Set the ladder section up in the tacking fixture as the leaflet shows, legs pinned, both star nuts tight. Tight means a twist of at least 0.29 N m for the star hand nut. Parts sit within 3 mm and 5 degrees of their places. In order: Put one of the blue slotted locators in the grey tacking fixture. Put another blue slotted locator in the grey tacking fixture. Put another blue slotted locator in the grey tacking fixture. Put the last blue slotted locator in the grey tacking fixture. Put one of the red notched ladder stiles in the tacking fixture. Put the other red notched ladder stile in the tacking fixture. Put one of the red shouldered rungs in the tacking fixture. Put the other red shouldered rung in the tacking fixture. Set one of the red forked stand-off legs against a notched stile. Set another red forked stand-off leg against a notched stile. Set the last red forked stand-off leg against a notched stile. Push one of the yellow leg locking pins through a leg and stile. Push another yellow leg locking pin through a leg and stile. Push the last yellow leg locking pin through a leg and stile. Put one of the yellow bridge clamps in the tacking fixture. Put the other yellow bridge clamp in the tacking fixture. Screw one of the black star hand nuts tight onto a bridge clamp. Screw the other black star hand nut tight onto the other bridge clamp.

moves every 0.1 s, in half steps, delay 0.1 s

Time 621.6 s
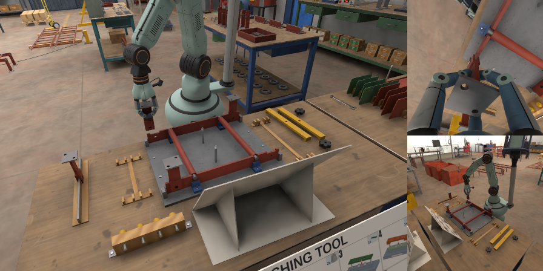C535 R438627470499600499534500406003t500485645i507503643m496503643e484508519

R507508502t502523485i491487491
R502506499502500499500t502523485m508480488
R500500500t502523486i491487492
Rt502523486m508480489
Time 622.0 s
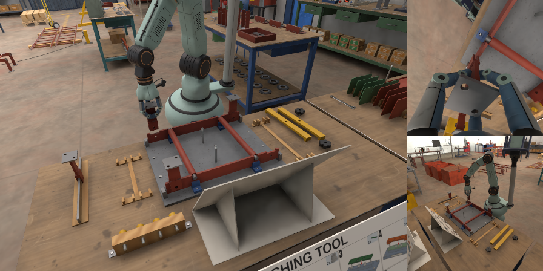C535 R441629471500600500536500407003t500485645i507503643m495503643e485508519

Rt502523485
Rt502524485
R501500496500502500500t502524485
R502502491500504500500t502524485m507481489
R501502489499506498500t502524485
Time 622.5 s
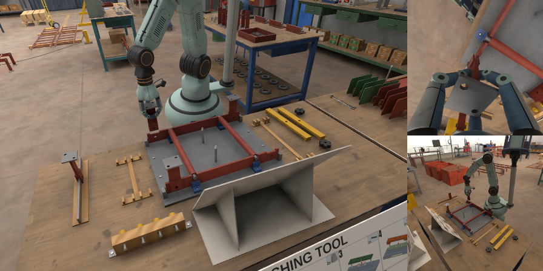C535 R441629470500600500535500406003t500484645i507502643m495503644e485508519

R502502491499506498500t502524485
R503504495t502524485
R502506499t502524485
R500508500t502524485
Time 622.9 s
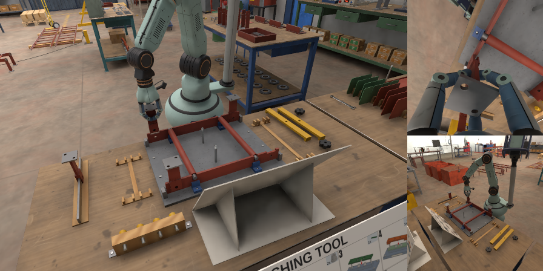C535 R441630469501600500532500405003t500485645i507502643m495503644e484509517

R500508500t502524485
R500508500t502524485m507481490
R500508500t502524485i491487491
R500510500t502524485
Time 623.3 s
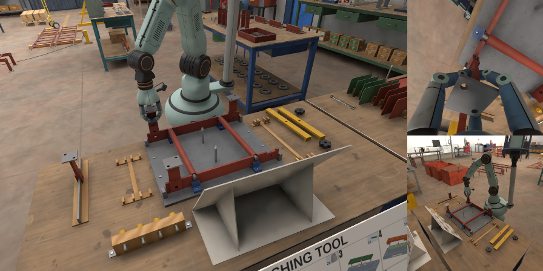C535 R441633469501600500532500405003t500485645i507502643m495503644e483509516

R500498500t502524485
R501496502t502524485
Rt502524485
Rt502524485
Rt502524485
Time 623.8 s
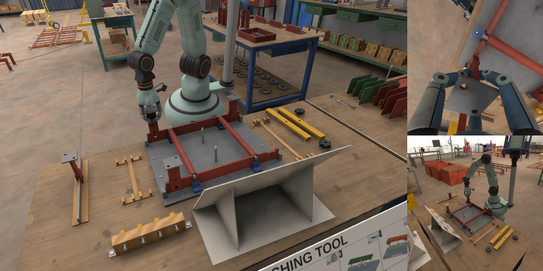C535 R441633469501600500532500405003t500485645i507502643m495503644e482509515

Rt502524485
Rt502524485
R500496500t502524485
R500494500t502524484
R500494500500502500500t502524484
Rt502524485
R502496499t502524485
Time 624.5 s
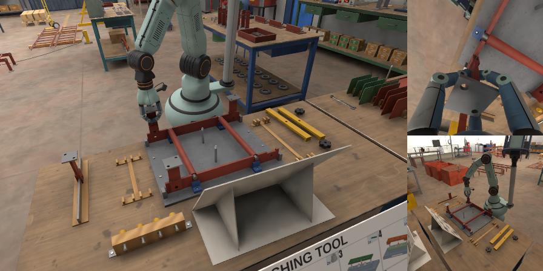C535 R441632469501600500532500405003t500484645i507502643m495503644e483509516

Rt502524485
R501500502t502524485
R501506502t502524485
R500508500t502524485
R500508500t502524485
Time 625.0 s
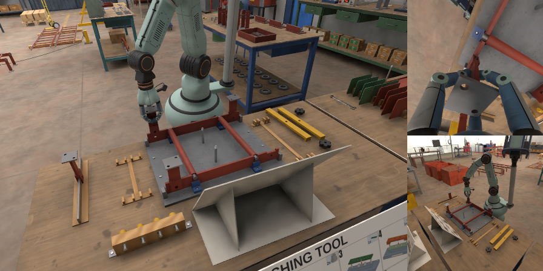C535 R442633469501600500532500405003t500484645i507502643m495503644e482509515

R500508500t502524485
R500508500t502524485
R500508500t502524485m507481489
R500508500t502524485
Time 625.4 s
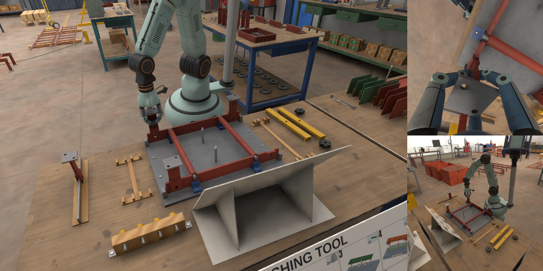C535 R441635469501600500532500405003t500484645i507502643m495503644e481510514

R500510500t502524485
R500510500t502524485
R500508500t502524485
R500508500t502524485
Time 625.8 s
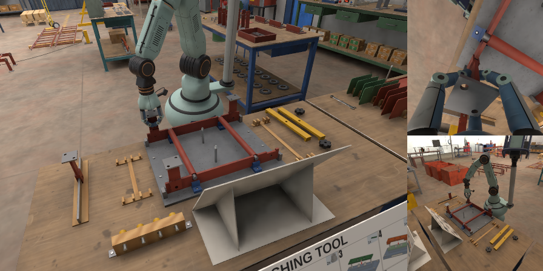C535 R441638469501600500532500405003t500484645i507502643m495503644e480510512

R500508500t502524485
R500508500t502524485
R500508500t502524485
R500508500t502524485
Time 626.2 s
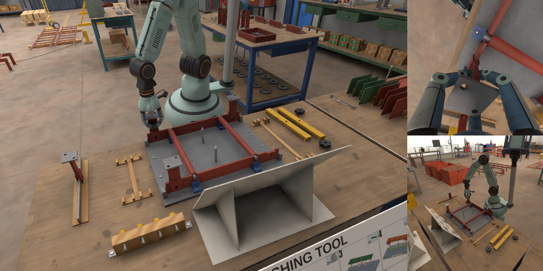C535 R441640469501600500532500405003t500484645i507502643m495503644e479511510

R501506502t502524485
R500498500t502524485
Rt502524485
R500498500t502524485
Rt502524485
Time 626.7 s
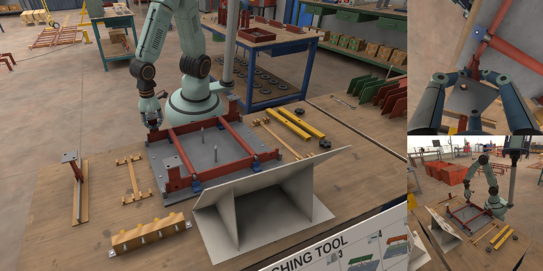C535 R441641469501600500532500405003t500484645i507502643m495503643e478511510

Rt502524485
Rt502524485
R500500500t502520489i492492494m507486492
Rt501508497i497496498m503495498
Rt500499500i501500500m499500500
Rt500497500i503501500m497501500
Rt500495500i504502500m495502500
Rt500484500i518511502m479511501
Rt500471500i530518502m467518501
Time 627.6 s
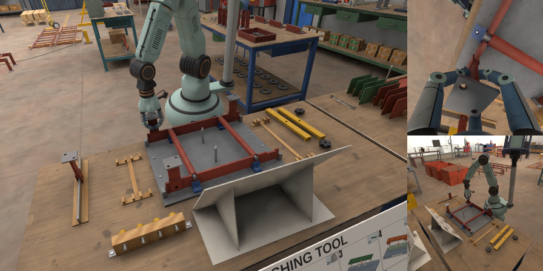C535 R441641469501600500532500405011t500480646i510504643m492505644e478511510

Rt500471501i531519503m465520502
Rt500482500m477513501
Rm490507501
Rt500499500
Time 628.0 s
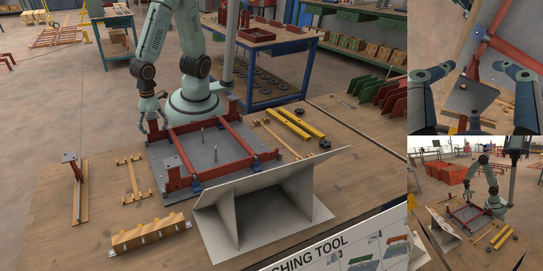C535 R441641469501600500532500405081t500450647i541523647m458524646e478511510

hold
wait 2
R502480501t500499500i501501500m499500500
R501458502
R500446500
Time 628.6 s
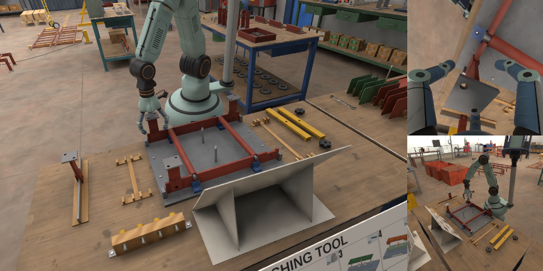C535 R441639469501600500532500405084t500450647i543524647m457525647e479511511

R500446500
R499450498
R497456497502498499500
R484468488502494499500
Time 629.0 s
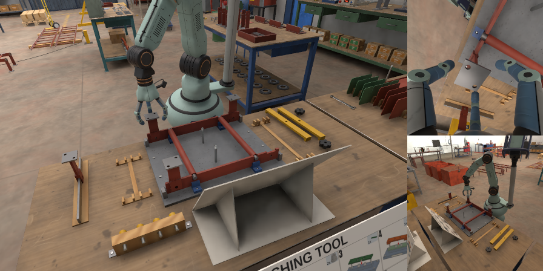C535 R442627469501600500532499405085t500449647i544525647m456525647e485508519

R469478477500486500500
R450486459500474500500
R434490445500462500500
R423494438500452500500
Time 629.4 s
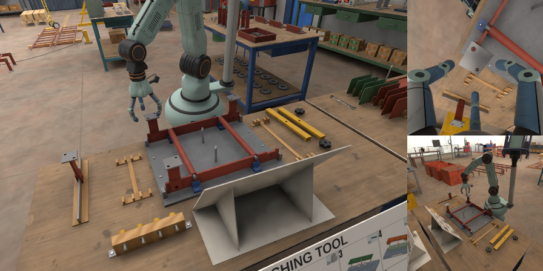C535 R435622464501600500542500409085t500449647i544525647m456525647e482509516

R419496435500444500500
R419498437501438502500
R419500437499434502500
R421500436498434501500
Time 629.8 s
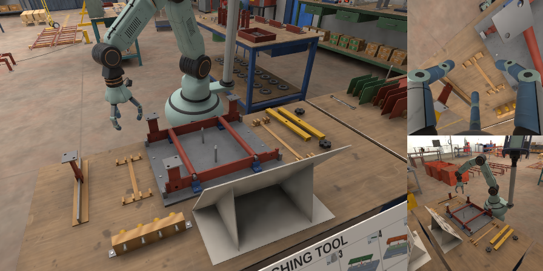C535 R417621450501600501576500435085t500449647i544525647m456525647e470515504

R421500438498434501500
R424502439498438501500
R429502444499444502500
R445502455499454502500
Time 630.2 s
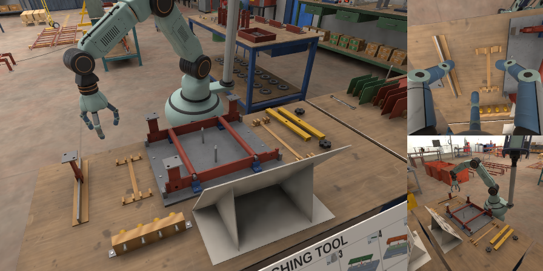C535 R400621436501600501598499479085t500449647i544525647m456525647e456525493

R455502462498464501500
R453502463498468501500
R447504458498466501500
R450506459500470500500
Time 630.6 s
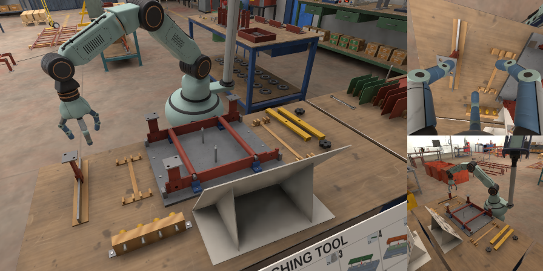C535 R388621427501600501599499510085t500449647i544525647m456525647e447535486

R458506466501476502500
R471506477499484502500
R482506486498490501500
R487510491498494501500
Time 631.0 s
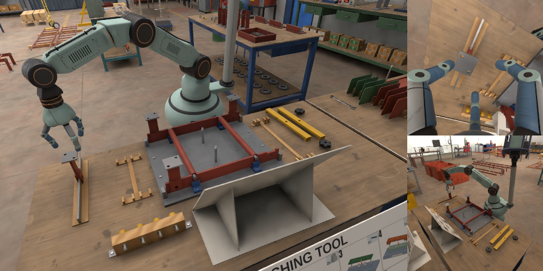C535 R379622419500600501596500530085t500449647i544525647m456525647e439547480

R489516490498494501500
R494526493500492500500
R498534499500492500500
R500522500
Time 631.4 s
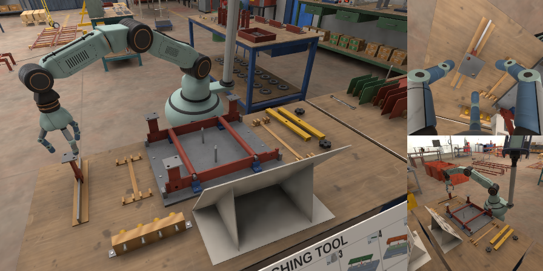C535 R377627418500600500594500535085t500449647i544525647m456525647e437550479

hold
R500500500
hold
R500504500t500506500i495497500m505497500
R501518498t500512500i489494500m510494500
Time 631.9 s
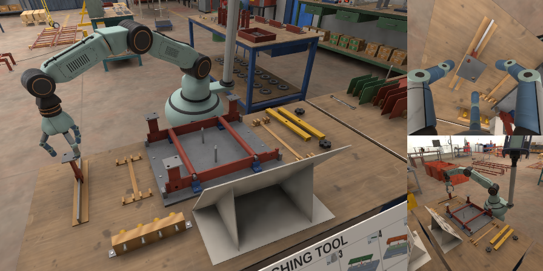C535 R377629418500600500593500536085t500449647i544525647m456525647e437550478

R501532496t500512500m510494500
R501542496t500512500i489494500m510494500
R499548498t500512500i489494500m510494500
R500550500t500501500i498499500m501499500
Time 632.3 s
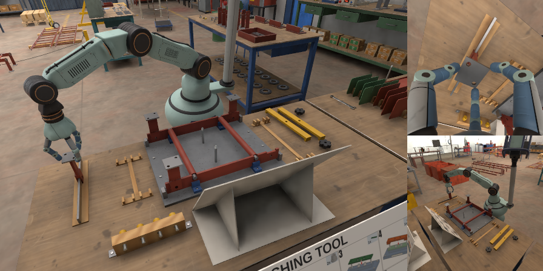C535 R377635417500600500593500536063t500461647i534520647m465520647e436553477

R500550500t500510497i486492496m513493496
R500542500498500501500t500519493i476486489m524486489
R500532500t500526490i469482484m531482484
R500518500t500503502i499499503m501499503
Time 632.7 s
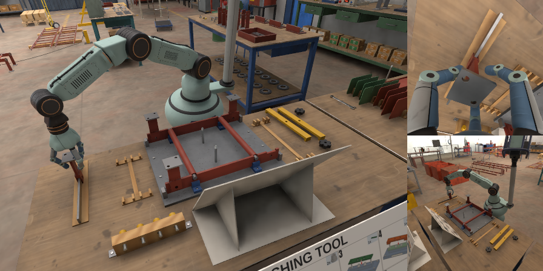C535 R377646417500600500593500536034t500474644i521512644m478512644e435556476

Rt500490505i502501508m498501508
Rt500488505i515508509m497502509
R498500499m504498503
R496498499t500511497i491495495m508496495
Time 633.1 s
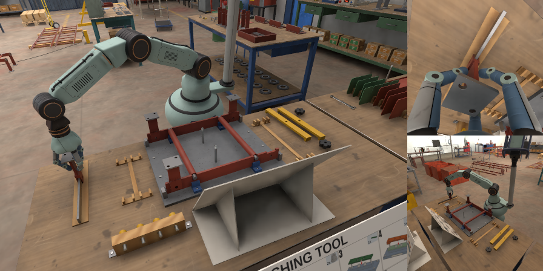C535 R377648417500600499593500536023t500475646i514508646m486508646e435557476

R496500499t500506501i495497500m503498500
R498500499t500511501i491495501
Rt500508502i500500502
Rt500507500i497498501
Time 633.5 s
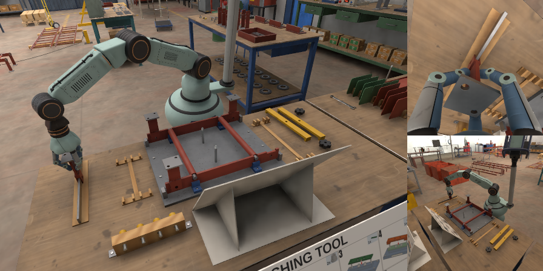C535 R376648417500600500593500536013t500481646i512507646m491506646e434558475

Rt500502498i496498498m503498498
Rt500510494i485491491m515491491
Rt500517490i477487484m523486483
Rt500521488i477486482m524485481
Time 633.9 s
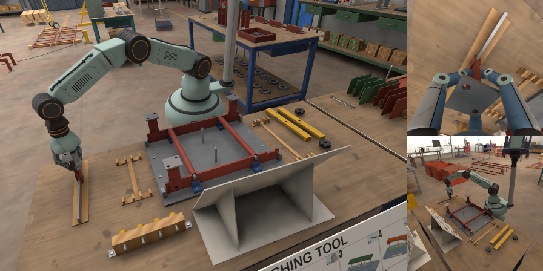C535 R376648417500600499593500536007t500485646i508505645m493505645e434557475

Rt500522487
hold
Rm521486482
Rm521485482
hold
R500496500
R500478500
R500456500
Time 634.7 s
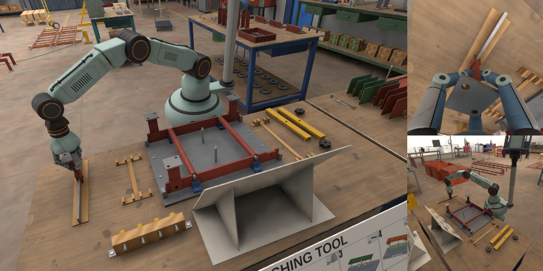C535 R376648417500600500593500536003t500486646i506504644m495504644e434558475

R502442501
R505438503500504500500
R515436502500508500500
R527440501500508500500
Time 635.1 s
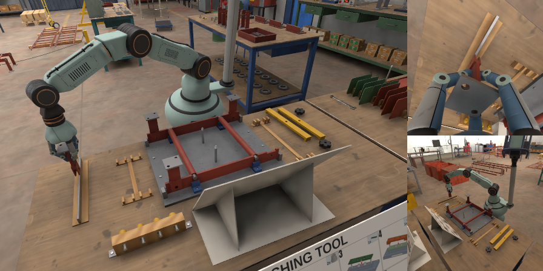C535 R377635417500600499594500534003t500486646i506504644m495504644e436553477

R538450502502508499500t500522486i480487484m520484482
R547460504502510499500
R561468504500512500500
R572472506500514500500
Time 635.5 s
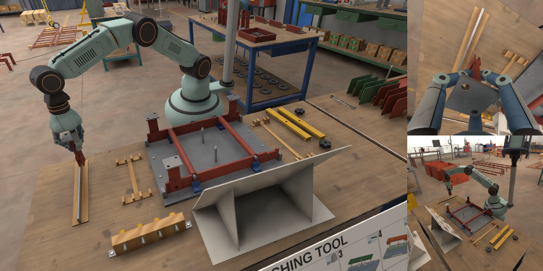C535 R386626417500600500596500527003t500486646i506504644m495504644e442544479

R576478507500514500500
R578484506500516500500
R589490507499520498500
R600494509501522498500i481486485m519483482
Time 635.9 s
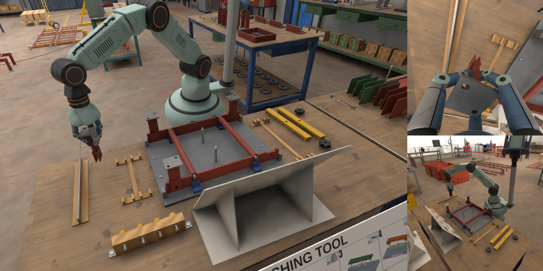C535 R403622419500600499599501515003t500486646i506504644m495504644e454533483

R606496509502524499500
R608496509500528500500
R610496510500528500500
R608496511500528500500
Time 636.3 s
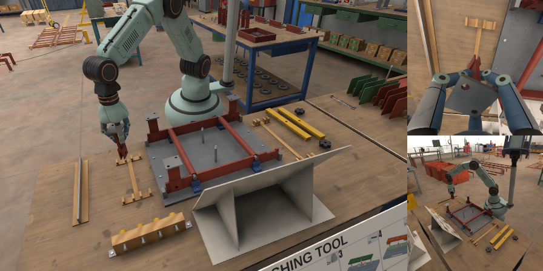C535 R427622420499600500600500495003t500486646i506504644m495504644e467524488

R608496509501530498500
R610498508501530498500
R608498509499530498500t500523485m519482482
R608496509499532498500i482487486
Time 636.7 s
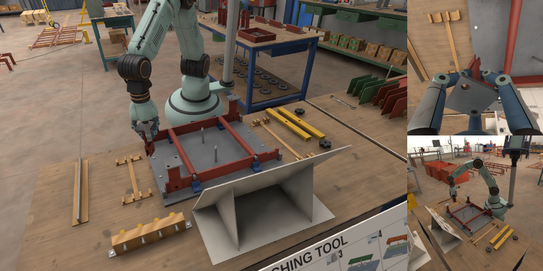C535 R451622422499600500596501472003t500486646i506504644m495504644e478519493

R608496509499532498500
R607496507500530500500
R607496507502530499500
R608498509501532498500
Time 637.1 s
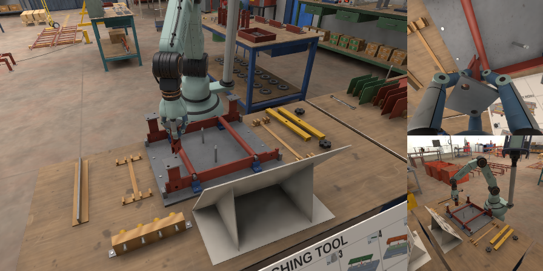C535 R475622424499600500587501450003t500486646i506504644m495504644e487516498

R606498509499530498500
R608498509499530498500
R607496507499530498500
R609496506499528498500i483487487m518482483
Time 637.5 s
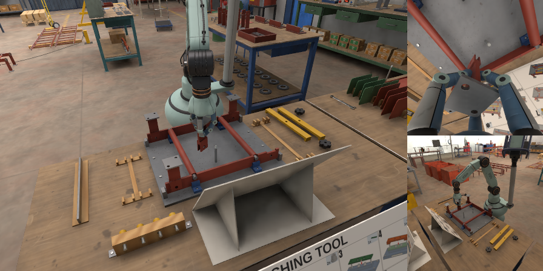C535 R499622426500600500573501431003t500486646i506504644m495503644e494515501

R607496507499526498500
R608498509501526498500
R608498509501526498500
R609498506499524498500
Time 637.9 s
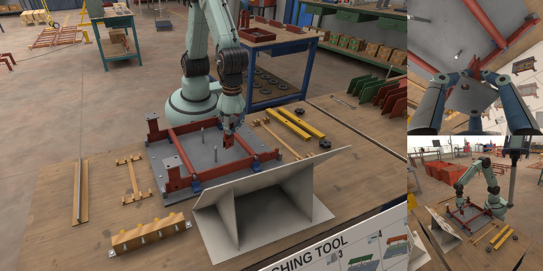C535 R523621428500600501557501418003t500485646i506504644m495503644e500515500

R605500507500522500500
R597500507500518500500
R578502504499514498500i484487488m518481483
R561502503499510498500
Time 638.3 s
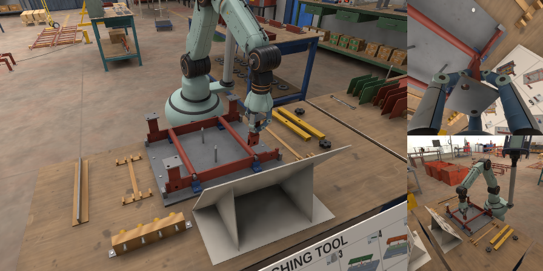C535 R547622429499600500543501409003t500485646i506504644m495503644e510519497

R557506504499508498500
R559510505501508498500
R549514504501508498500
R530516502
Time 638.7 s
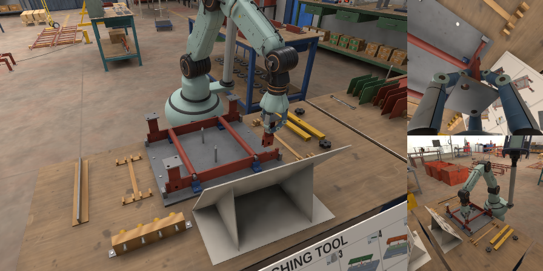C535 R558624430500600501537501407003t500485646i506503644m495503644e514522495

R513514501500502500500
R504512501
R500508500t500524485i485488489m517481483
hold
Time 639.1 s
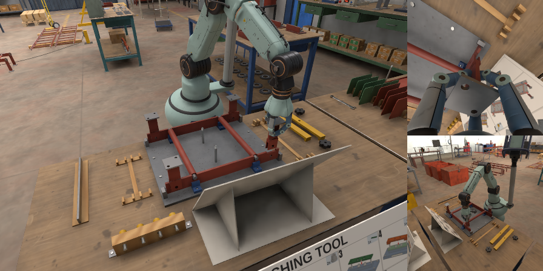C535 R561628430500600501536501407003t500485646i506503644m495503644e517524493

hold
hold
R501498502
R502502501
R504506501
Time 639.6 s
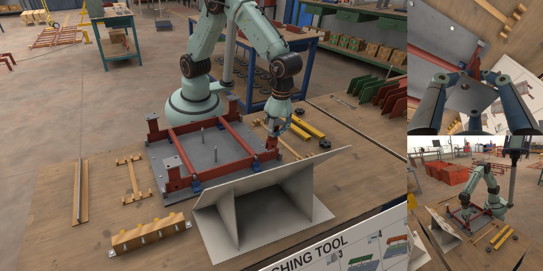C535 R561628430500600501536501407003t500485646i506503644m495503644e517524493

R504508501502498501500
R504508501
R502508501t500524484i486488490m516480483
R500508500
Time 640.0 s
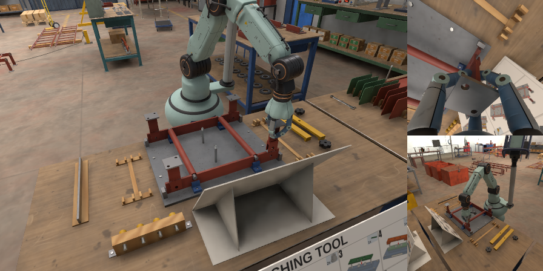C535 R562631431499600502537502407003t500485646i506503644m495503644e518525492

R498508501
R500508500
R500508500
R500508500
